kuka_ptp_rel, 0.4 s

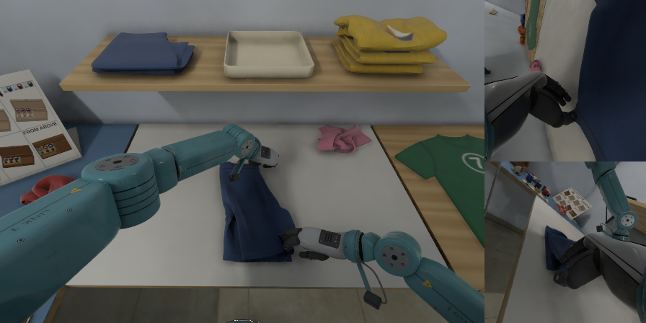R joints -5 43 -24 118 -112 41 135, 324 -136 30, 13 28 -95, 42 85 31, 25, tips 15 27 124, 21 67 126, 4 66 125. L joints 69 -6 -88 36 73 -33 -53, 607 -59 30, 46 16 -87, -9 99 14, 25, tips 15 -27 124, 21 -66 125, 4 -67 125. Torso joints 353. Base. Head 0 50. Camera 130 0 605, 65 0 -76, 0 -100 0

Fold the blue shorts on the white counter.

R: PTP_REL {A1 -1.20, A2 2.59, A3 2.00, A4 0.39, A5 2.91, A6 -0.36, A7 -1.41}
R: GRIP(25.3)
L: PTP_REL {A1 -0.40, A2 1.45, A3 -0.30, A4 3.60, A5 -2.70, A6 2.24, A7 4.70}
